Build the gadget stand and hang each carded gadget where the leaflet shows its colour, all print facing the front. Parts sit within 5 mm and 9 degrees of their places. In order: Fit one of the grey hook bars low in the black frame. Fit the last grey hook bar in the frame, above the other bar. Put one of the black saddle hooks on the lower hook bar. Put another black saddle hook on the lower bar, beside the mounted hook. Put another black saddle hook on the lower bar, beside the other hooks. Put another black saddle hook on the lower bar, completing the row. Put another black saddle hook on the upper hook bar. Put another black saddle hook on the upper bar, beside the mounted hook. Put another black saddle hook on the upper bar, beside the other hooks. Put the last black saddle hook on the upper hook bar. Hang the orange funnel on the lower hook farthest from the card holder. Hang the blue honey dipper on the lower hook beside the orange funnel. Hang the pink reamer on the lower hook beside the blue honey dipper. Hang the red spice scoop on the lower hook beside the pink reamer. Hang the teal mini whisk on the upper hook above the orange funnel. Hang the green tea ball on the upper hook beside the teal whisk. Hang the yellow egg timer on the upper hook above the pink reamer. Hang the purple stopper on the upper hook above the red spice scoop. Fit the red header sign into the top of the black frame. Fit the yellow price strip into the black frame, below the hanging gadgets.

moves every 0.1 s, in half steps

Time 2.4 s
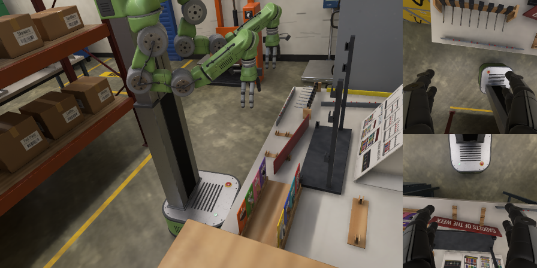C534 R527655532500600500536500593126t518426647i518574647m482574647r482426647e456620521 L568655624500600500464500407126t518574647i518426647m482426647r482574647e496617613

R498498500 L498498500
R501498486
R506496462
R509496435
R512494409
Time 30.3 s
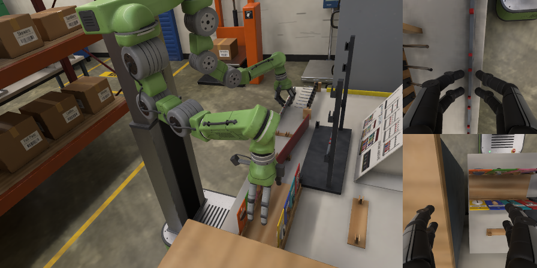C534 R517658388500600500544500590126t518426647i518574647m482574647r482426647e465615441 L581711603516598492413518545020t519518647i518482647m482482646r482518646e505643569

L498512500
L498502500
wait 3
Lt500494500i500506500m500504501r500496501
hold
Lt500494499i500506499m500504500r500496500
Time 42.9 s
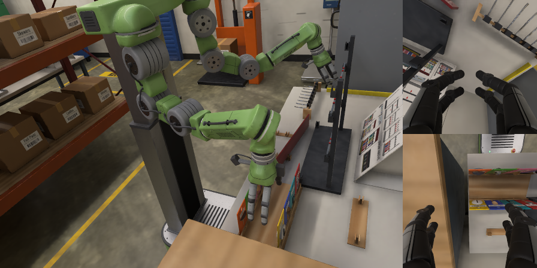C534 R517658388500600500544500590126t518426647i518574647m482574647r482426647e465615441 L624667566540591488507510599020t518518647i518482647m482481646r482519647e526633563

L470578475506540481500
L461568466506538483500
L460558462506534485500
L467544466503528488500
L474532477503522492500
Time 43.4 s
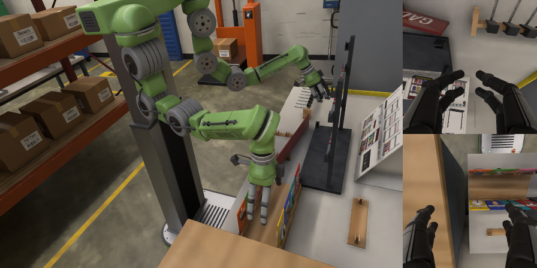C534 R517658387500600500544500590126t518426647i518574647m482574647r482426647e465615441 L615684558547586478540501592020t518518647i518482647m482481646r482519647e511644561

L485518488
L494506495500504498500
L498500500
hold
B499500500
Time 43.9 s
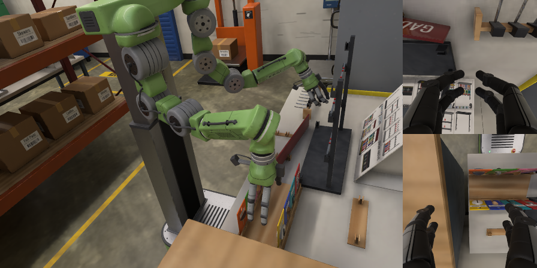C534 R517658387500600500544500590126t518426647i518574647m482574647r482426647e465615441 L614687556547585476545500589020t518518647i518482647m482481646r482519647e508645560

B491504499
B478511498
B465518497
B457521497
B456521497
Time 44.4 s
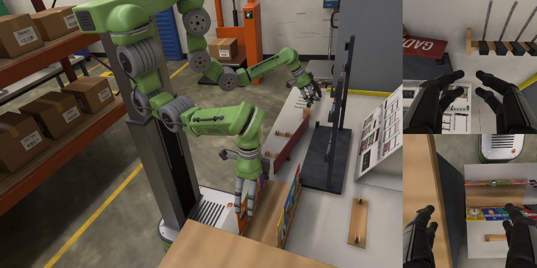C534 R507658398500600500545500589126t518426647i518574647m482574647r482426647e455615454 L605687566547585476546500589020t518518647i518482647m482481646r482519647e499645572

B464518498
B478511499
hold
hold
hold
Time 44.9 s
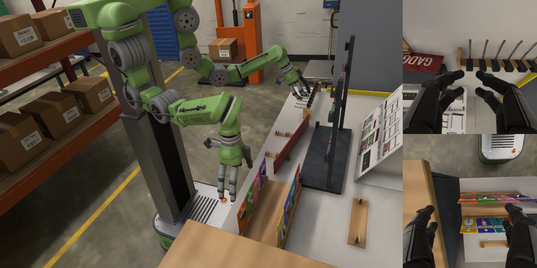C534 R499658408500600500545500589126t518426647i518574647m482574647r482426647e449615462 L598687575547585476546500589020t518518647i518482647m482481646r482519647e493645581

hold
hold
hold
hold
hold
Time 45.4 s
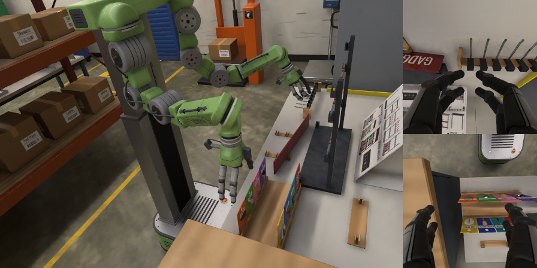C534 R499657408500600500546500589126t518426647i518574647m482574647r482426647e448615462 L598687576547585476546500589020t518518647i518482647m482481646r482519647e493645581

hold
hold
L496484500
L492474501
L492494501
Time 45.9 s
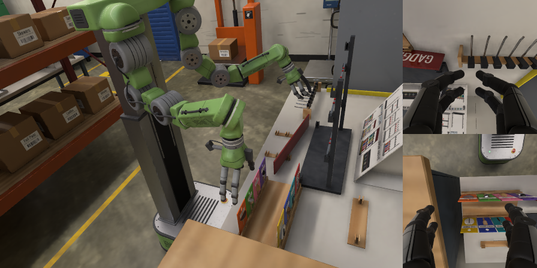C534 R499658407500600500546500589126t518426647i518574647m482574647r482426647e448615462 L598685575547585476546500589020t518518647i518482647m482481646r482519647e493644580

L496522500
L500536498
L502534500
L500522500
hold
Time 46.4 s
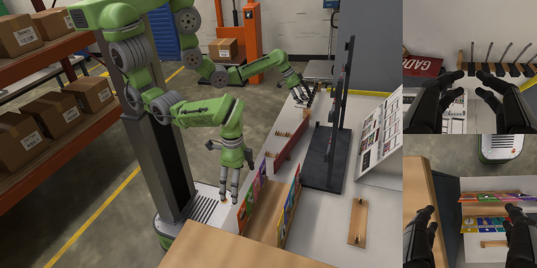C534 R500658408500600500545500589126t518426647i518574647m482574647r482426647e448615462 L598692575547585476546500589020t518518647i518482647m482481646r482519647e492646580

hold
hold
hold
hold
L498514502
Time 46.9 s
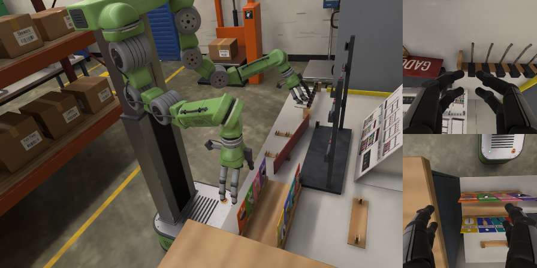C534 R499658408500600500546500589126t518426647i518574647m482574647r482426647e448615462 L598692575547585476546500589020t518518647i518482647m482481646r482519647e492646580

L498526504
L497528506
L498524504500498500500
L496522502
L496516498
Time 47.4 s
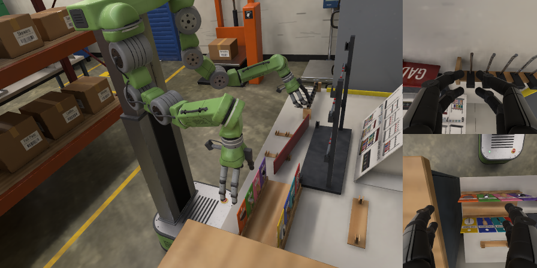C534 R499658408500600500545500589126t518426647i518574647m482574647r482426647e448615462 L598699575547585476545500589020t518518647i518482647m482481646r482519647e492647580

L494510495
L495508493
hold
hold
hold
L498500500t500495500i500505500m500504500r500495500
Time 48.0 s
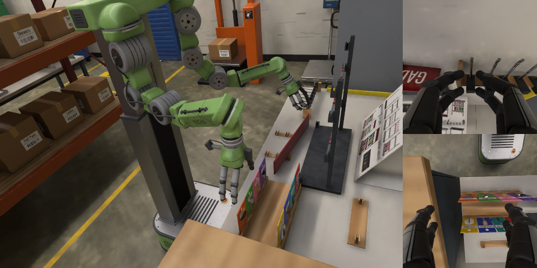C534 R499658408500600500545500589126t518426647i518574647m482574647r482426647e448615462 L597701574547585476545500589020t518518647i518482647m482481646r482519647e491647580

L498502500
Lt500495500i500505500m500504500r500495500
Lt500496500i500504500m500505500r500499500
Lt500497499i500504499m500504499r500495498
Lt500495497i500508496m500509496r500490496
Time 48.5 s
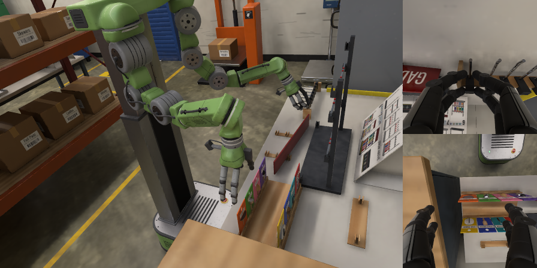C534 R499658408500600500545500589126t518426647i518574647m482574647r482426647e448615462 L597701574547585476545500589007t518511647i518488647m482485647r482516647e491647580

Lt500493496i500511494m500513494r500485494
Li500509496
Lt500497499i500505498
L498494502t500503501i500496502m500503499r500495498
L498476500
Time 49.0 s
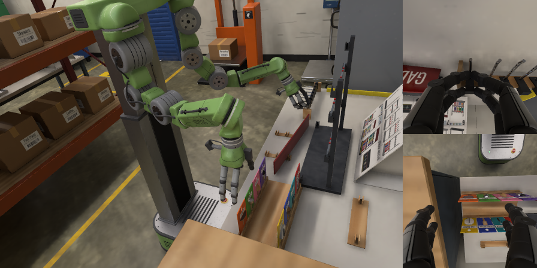C534 R499658408500600500545500589126t518426647i518574647m482574647r482426647e448615462 L597701574547585476545500589000t518508644i518494643m482485646r482515646e491647580

L500454500
L499444494t500498500i500503499m500509497r500491497
L500440484t500495498i500508497m500513495r500487495
L501442454498500498500t500495498
L502444424
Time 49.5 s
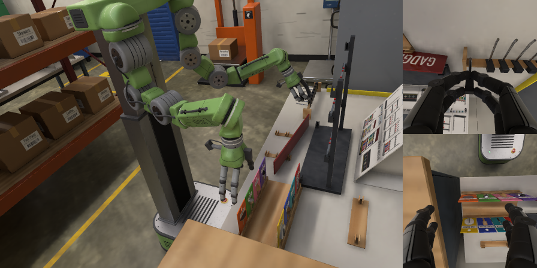C534 R499658408500600500545500589126t518426647i518574647m482574647r482426647e448615462 L597687569548584476545500589000t518507644i518495644m482485646r482514646e491645579

L498446399498500498500t500503501i500496501m500504499r500496499
L496444385496502496500
L489444378496502496500
L480448379496500496500t500498499i500502499m500509497r500491496
L471454378496500496500t500494498i500507497m500513495r500486495
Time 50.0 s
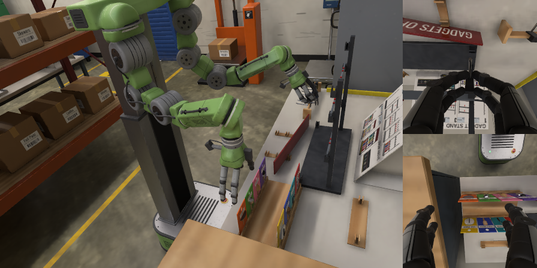C534 R499658407500600500545500589126t518426647i518574647m482574647r482426647e448615462 L595673539551582475545500589002t518510645i518491644m482484646r482515647e491643572

L467454378496502496500t500495498
L464454380497502494500r500487495
L464458380497500494500t500503501i500496501m500504498r500496498
L465460378495500493500
L467464378495502493500t500503501
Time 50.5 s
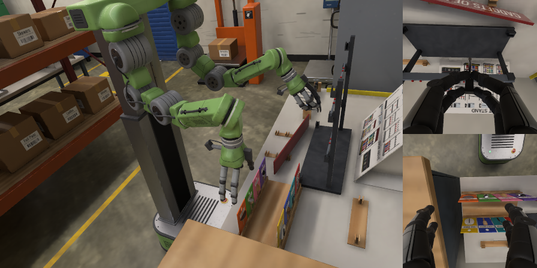C534 R499658407500600500545500589126t518426647i518574647m482574647r482426647e448615462 L586661505555579473545499589001t518509645i518492644m482484646r482514646e491640562

L469472376493502491500t500498499i500503499m500509497r500491497
L469482376493500487500t500495498i500508497m500513495r500487495
L472490382492500485500
L479496393492502485500
L487504416493502487500t500503501i500496502m500504499r500496499
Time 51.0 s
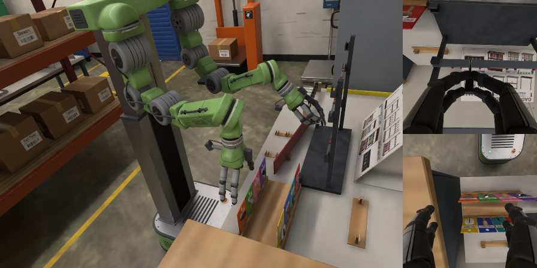C534 R499658407500600500545500589126t518426647i518574647m482574647r482426647e448615462 L579657472564570469545500589000t518507644i518494643m482485646r482514646e492637549

L496510441495502491500
L508518465
L516520484496500498500t500498500i500503499m500509497r500491497
L513512495t500495498i500508497m500513495r500487495
Lt500495498
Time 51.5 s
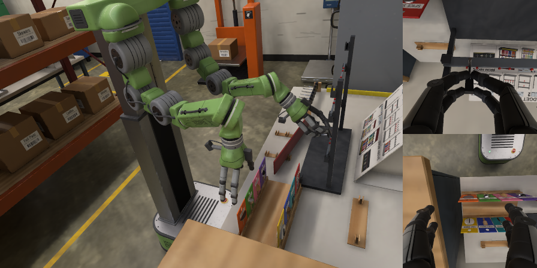C534 R499658407500600500545500589126t518426647i518574647m482574647r482426647e448615462 L581661462566567466545500589000t518508644i518494644m482484646r482514646e493636543

Lm500513495
Lt500503501i500496501m500504499r500496499
hold
hold
Lt500498499i500502499m500509497r500491496
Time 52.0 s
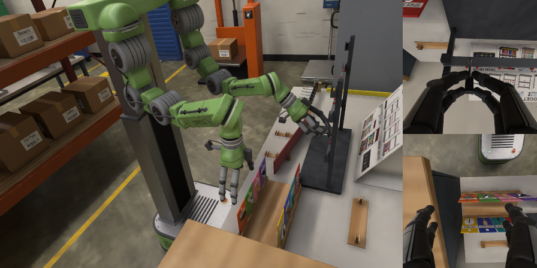C534 R499658407500600500546500589126t518426647i518574647m482574647r482426647e448615462 L581661462566567466545500589003t518510645i518491644m482484646r482514647e493636544

Lt500494498i500508497m500513495r500487494
Lt500495498
Li500505498r500488495
Lt500503501i500496501m500505498r500497499
hold
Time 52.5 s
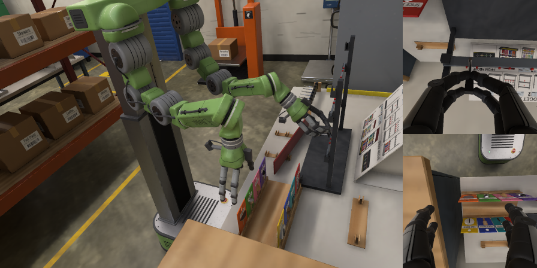C534 R499658407500600500545500589126t518426647i518574647m482574647r482426647e448615462 L581661462566567466545500589000t518508644i518494644m482484646r482514646e493636544

Lm500505499
Lt500498499i500503499m500509497r500491497
L500498504t500495498i500508497m500513495r500487495
hold
L500498504i500505498
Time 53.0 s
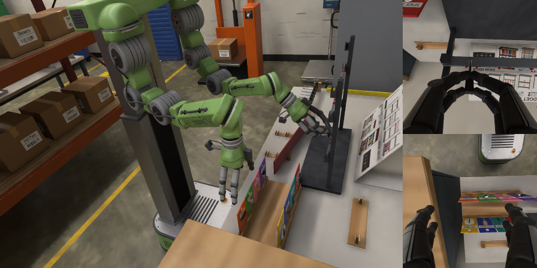C534 R499658407500600500545500589126t518426647i518574647m482574647r482426647e448615462 L581661462566567466545500589000t518507644i518494643m482485646r482514646e493636544

Lt500503502i500496502m500504499r500496499
hold
hold
L500500504t500498498i500503498m500510496r500490496
L500506504t500494497i500508496m500513495r500487494
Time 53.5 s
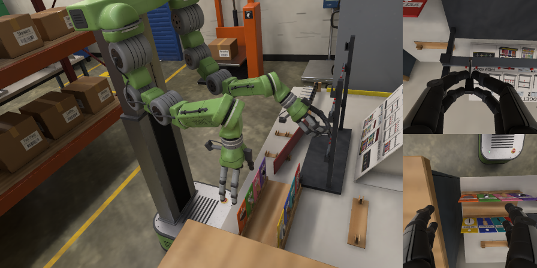C534 R499658407500600500545500589126t518426647i518574647m482574647r482426647e448615462 L581661463566567466545500589002t518510645i518492645m482484646r482514646e493636544

L500510504
L500510504t500497499i500505498r500487495
L500510504t500502501i500498501m500507498r500494498
L499510506t500503501i500496502m500504499r500496499
L499510506502500498500t500503501
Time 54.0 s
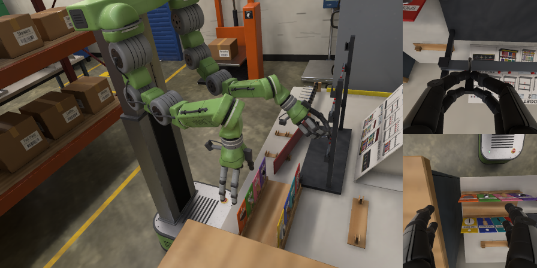C534 R499658407500600500545500589126t518426647i518574647m482574647r482426647e448615462 L581664463566567466545500589000t518509645i518493644m482484646r482514646e493637544

L498510504t501500500i500500499m500507498r500493498
L498510504t500496498i500506497m500512495r500488495
L500510504t500495498i500508497m500513495r500487495
L500510504i500506498m500513495
L500508504t500499500i500501500m500509497r500491497
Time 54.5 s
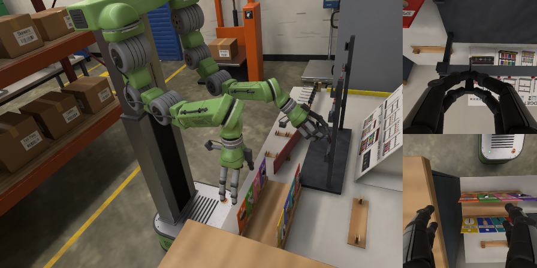C534 R499658407500600500545500589126t518426647i518574647m482574647r482426647e448615462 L581667463567567467545499589000t519508644i518495643m482485646r482514646e493638545

L504506502502500504500t500503501i500496502m500504499r500496499
L508502499503500510500
L508498497508500519500t500501501i500498501m500506498r500494498
L508500497513500528500t500496499i500505498m500511496r500489496
L508500497515500528500t500494498i500507497m500513495r500487495
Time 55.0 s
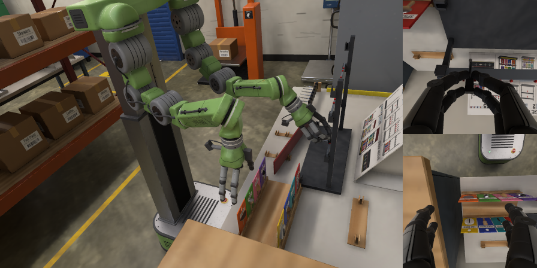C534 R499658407500600500545500589126t518426647i518574647m482574647r482426647e448615462 L583669463557577471545499589001t519509645i518492645m482484646r482514647e498633540

L506504499513500526500i500507497
L502506500508502519500i500505498m500513495
L500508502505502511500t500499499i500503498r500486494
L500506504
L500502504500500502500
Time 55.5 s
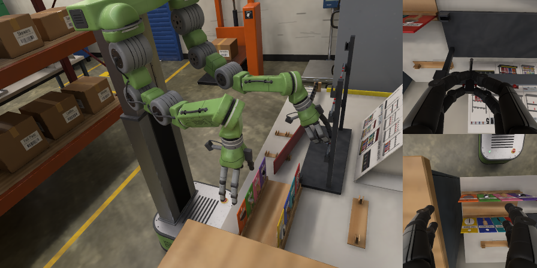C534 R499658407500600500546500589126t518426647i518574647m482574647r482426647e448615462 L583671462546586477546499589000t519506644i518496643m482485646r482514646e504626535

Lt500499499r500487494
Li500503499r500487495
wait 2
Li500502499m500511495r500489495
Lt500505502i500495501m500505498r500495498
Lt500511503i500488503m500498500r500503500
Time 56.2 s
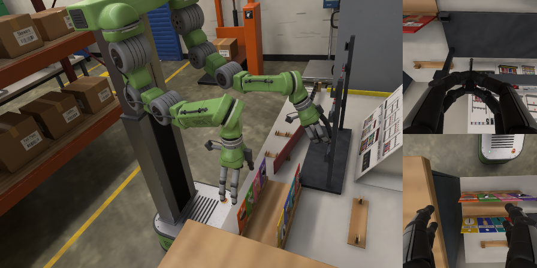C534 R499658407500600500545500589126t518426647i518574647m482574647r482426647e448615462 L583671462545586477546500589000t519507643i518495643m482485646r482514646e505626535

Lt500513504i500485504m500495501r500506501
Lt500510502m500495501r500506501
Lm500495501
Lm500494501r500502500
hold
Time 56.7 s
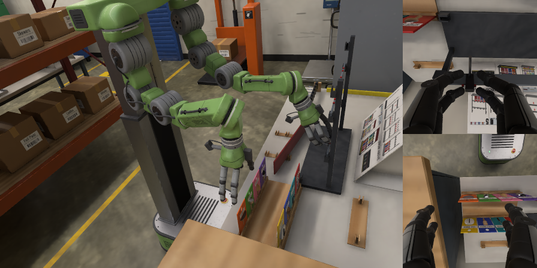C534 R499658407500600500545500589126t518426647i518574647m482574647r482426647e448615462 L584671463545586477546500589023t519520647i518481647m482482646r482520647e505626535

Li500499500m500494502
Lm500499501r500499500
Lm500502500
hold
hold
L489480509t500498499i500503499m500504499r500497499
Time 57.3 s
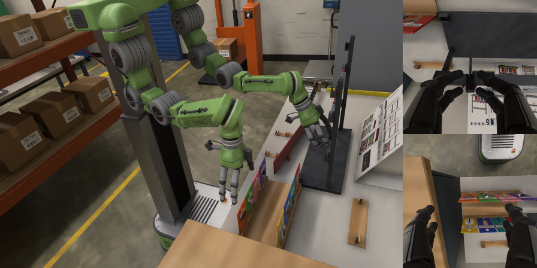C534 R499658407500600500546500589126t518426647i518574647m482574647r482426647e448615462 L583671462545586477546499589024t519520647i518480647m482479647r482520647e505626535

L480462516t500494498i500508497m500509497r500492497e491506509
L482462534t500498499i500503499m500503499r500497499e490512519
L490472557t500496499i500506498m500506498r500494498e489518531
L503484589t500502502i500496502m500496502r500504502e489526547
L514496612t500502501m500496501
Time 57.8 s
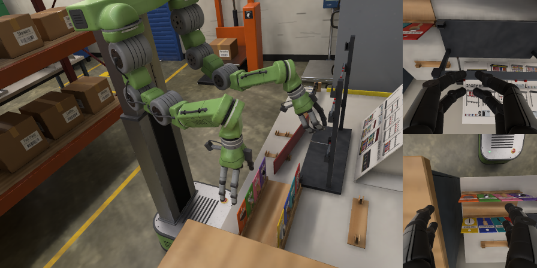C534 R499658407500600500545500589126t518426647i518574647m482574647r482426647e448615462 L581663474546586477546500589014t519516646i518486645m482486645r482514645e501631543

L521502625
L523504629
L527508629500498498500
L531512628
L533514626
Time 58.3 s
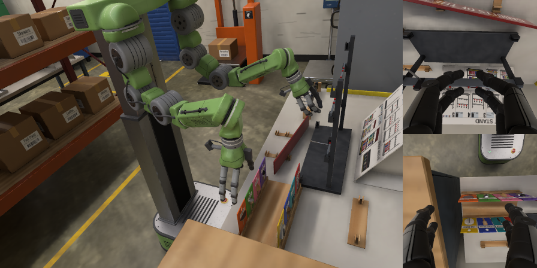C534 R499658407500600500545500589126t518426647i518574647m482574647r482426647e448615462 L588665508546585476546500589021t519519646i518481647m482481646r482518647e497637560

L535516626
L531520626
L527524626
L523526625500500500500
L519528625
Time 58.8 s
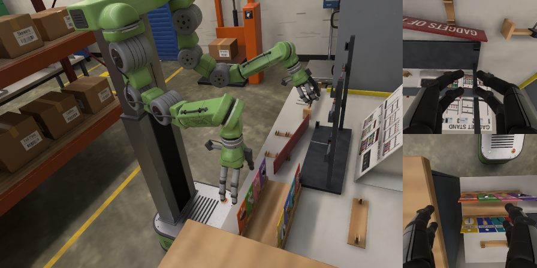C534 R499658408500600500545500589126t518426647i518574647m482574647r482426647e448615462 L597671541546585476546500589021t519519646i518481647m482481646r482518647e496640572

L515530624500498498500
L513532622
L510534618
L509530609500500498500
L507530587
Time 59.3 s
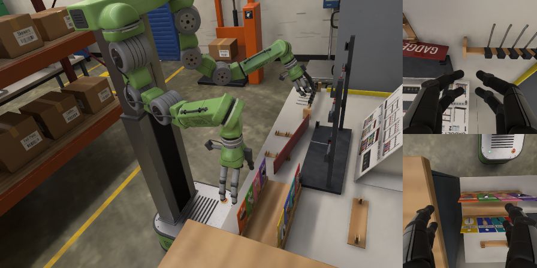C534 R499658408500600500545500589126t518426647i518574647m482574647r482426647e448615462 L601680573547585475546501589021t519519646i518481647m482481646r482518647e496642581

L503530563
L502532538
L500534522
L499532510
L498528504
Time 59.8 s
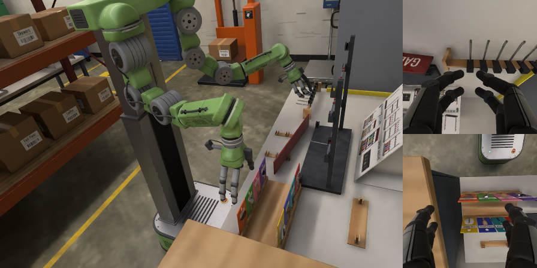C534 R499658408500600500545500589126t518426647i518574647m482574647r482426647e448615462 L602689584547585475546500589021t519519646i518481647m482481646r482518647e497643583

L498518502
hold
L498498500
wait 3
L498498500
L498498498
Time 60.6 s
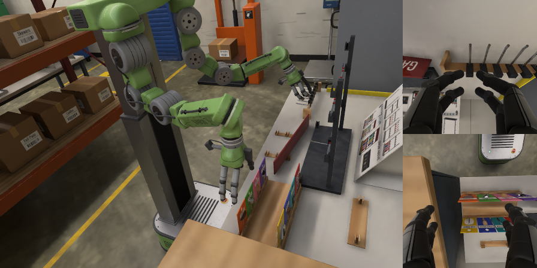C534 R499658408500600500545500589126t518426647i518574647m482574647r482426647e448615462 L602691584547585476546500589021t519519646i518481647m482481646r482518647e497644583

L496498498
hold
L498498500
hold
hold
L498514500
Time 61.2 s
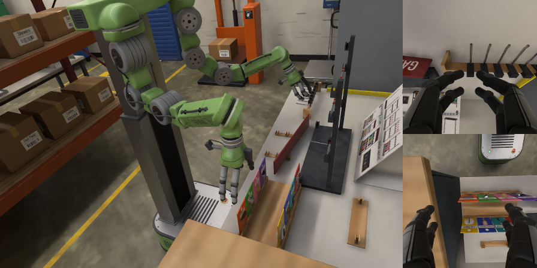C534 R499658408500600500545500589126t518426647i518574647m482574647r482426647e448615462 L602691583547585476546500589021t519519646i518481647m482481646r482518647e497644583

L498528500
L498530500
L498526500
L498520500
L496516498
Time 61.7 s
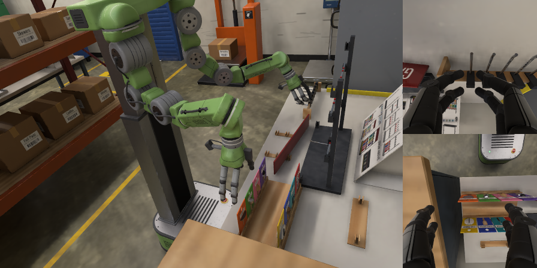C534 R499658408500600500545500589126t518426647i518574647m482574647r482426647e448615462 L602699583547585476546500589021t519519646i518481647m482481646r482518647e496645583

L496512496
L495508493
hold
L496500498
hold
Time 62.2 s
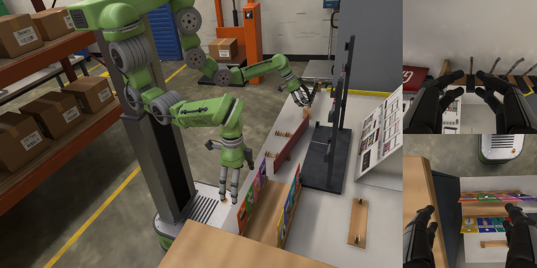C534 R499658408500600500545500589126t518426647i518574647m482574647r482426647e448615462 L601701582547585476546500589021t519519646i518481647m482481646r482519647e496645583

hold
hold
L500500500t500496500i500506500m500504500r500494500
L498502500
Lt500496500m500504500
L498500502t500496500i500504499m500499500r500499499
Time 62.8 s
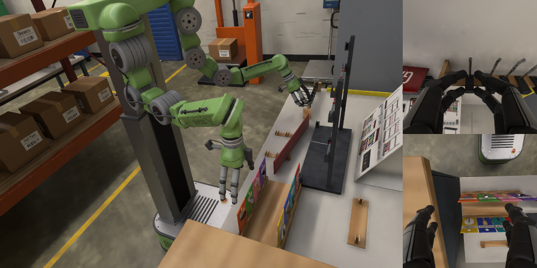C534 R499658408500600500545500589126t518426647i518574647m482574647r482426647e448615462 L601701582547585476546500589012t519514646i518487647m482484647r482515647e496645583

Lt500499499i500504498m500503499r500495498
Lt500496498i500508497m500509497r500490496
Lt500494497i500512495m500514495r500485494
Lm500514495
hold
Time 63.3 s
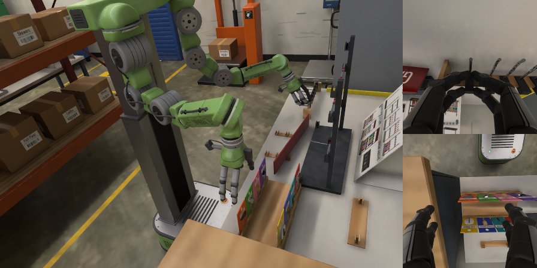C534 R499658408500600500546500589126t518426647i518574647m482574647r482426647e448615462 L601701582547585476546500589000t519509644i518495644m482485646r482514646e496645583

hold
Lt500504501i500497501m500504498r500495498
hold
Lt500502501i500498501m500506498r500493498
L498490500t500497499i500504498m500511496r500488495
L498470500t500494498i500507497m500514495r500486494
